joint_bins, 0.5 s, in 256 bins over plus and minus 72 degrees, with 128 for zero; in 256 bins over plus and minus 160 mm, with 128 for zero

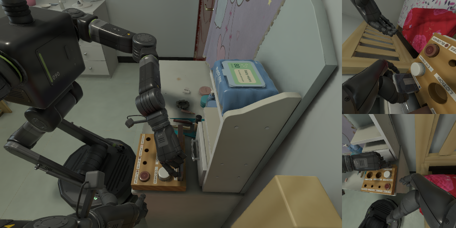R joints 104 77 -105 89 -53 66 -158, 446 -351 164, -41 67 -62, 87 7 -49, 96, tips 15 -12 123, 21 106 124, 4 106 125, -13 107 122, -28 104 102. L joints 86 -6 -92 67 52 -45 -4, 570 -203 101, 52 8 -85, -18 98 -1, 43, tips 15 -6 124, 15 -84 125, 7 -45 63, -10 -43 56, -22 -42 51. Torso joints 234. Base. Camera 608 -510 639, -14 69 -71, 98 20 0

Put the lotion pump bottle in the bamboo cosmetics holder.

128 128 128 128 128 128 128 255 128 128 128 128 128 128 128 128 128 128 128 128 128 128 128 128 128 128 128 128 128 128 140 128 133 128 128 121 128 128 129 134 128 130 134 128 129 131 128 128 128 128
